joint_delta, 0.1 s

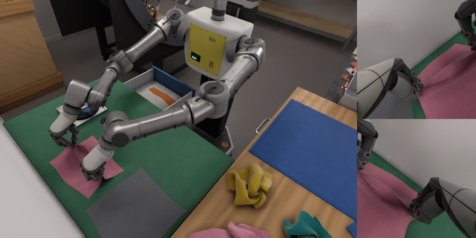R joints 66 21 -43 62 33 -72 42, 864 -105 869, 2 1 -100, 100 3 2, 0, tips 16 36 133, 25 49 134, 7 49 135, -11 46 60. L joints 85 30 -79 41 -106 51 -146, 864 91 869, 2 0 -100, -100 4 -2, 0, tips 16 -38 135, 26 -52 135, 6 -53 136, -11 -46 60. Torso joints 628. Base. Camera 992 555 1593, -55 -44 -71, -67 74 6

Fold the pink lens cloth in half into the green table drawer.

R507504505507505487498500t501512497i498495498m499495497r500500500 L508504503500506509494501t502483494i497507497m499507496r500501501
